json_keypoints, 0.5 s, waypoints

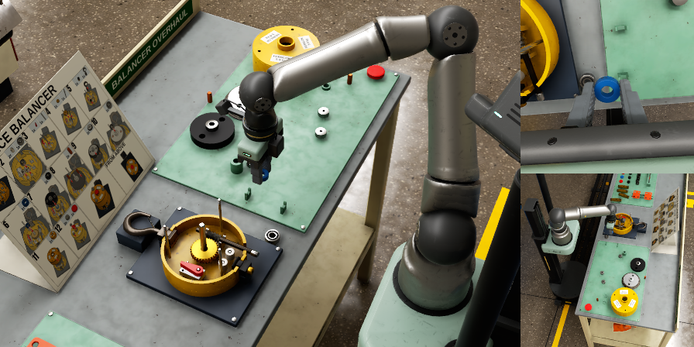R 433 -5 1071, -1 0 -100, -5 -100 0, 27. Camera -28 951 2236, 29 -60 -74, -91 -42 -1
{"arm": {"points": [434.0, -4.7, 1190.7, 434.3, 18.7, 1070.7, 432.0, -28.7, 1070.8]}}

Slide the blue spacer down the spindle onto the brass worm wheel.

{"arm": {"points": [487.2, 163.1, 1211.7, 487.1, 173.2, 1091.7, 486.2, 153.1, 1091.7]}}
